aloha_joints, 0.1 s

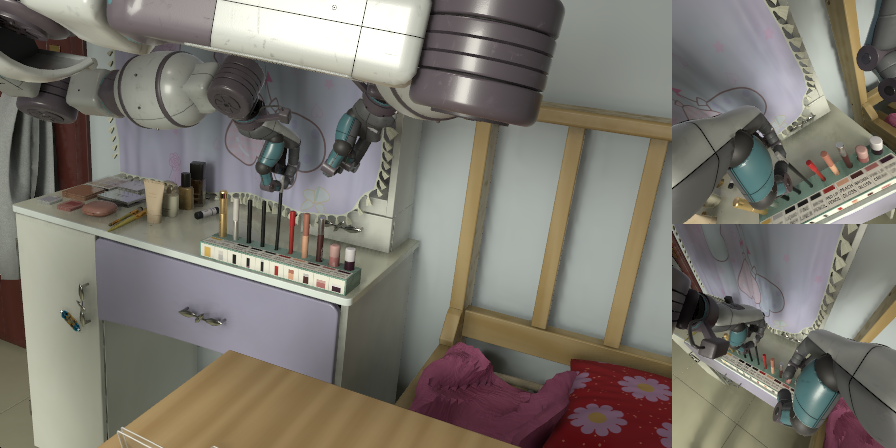R joints 85 81 -74 121 91 -50 30, 558 -298 237, -28 35 -89, 94 28 -19, 8, tips 24 38 134, 26 78 135, 9 54 93. L joints 82 16 -80 110 21 -100 86, 637 -137 160, 6 0 -100, -99 -9 -6, 0, tips 23 -45 132, 27 -69 134, 9 -56 79. Torso joints 488. Base. Camera -440 -879 551, 82 46 -33, 51 -86 8
[1.424, 0.280, -1.393, 1.919, 0.373, -1.750, 1.508, 0.00, 0.023, -0.045, 0.132, 0.027, -0.069, 0.134, 0.009, -0.056, 0.079, 1.490, 1.419, -1.287, 2.115, 1.584, -0.880, 0.517, 0.07, 0.024, 0.038, 0.134, 0.026, 0.078, 0.135, 0.009, 0.054, 0.093, 0.488, 0.000, 0.000, 0.000]

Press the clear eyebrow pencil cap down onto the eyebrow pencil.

[1.421, 0.280, -1.398, 1.918, 0.369, -1.749, 1.510, 0.00, 0.023, -0.044, 0.131, 0.027, -0.070, 0.134, 0.009, -0.055, 0.080, 1.490, 1.419, -1.287, 2.114, 1.584, -0.881, 0.517, 0.07, 0.024, 0.038, 0.134, 0.026, 0.077, 0.135, 0.009, 0.054, 0.092, 0.488, 0.000, 0.000, 0.000]
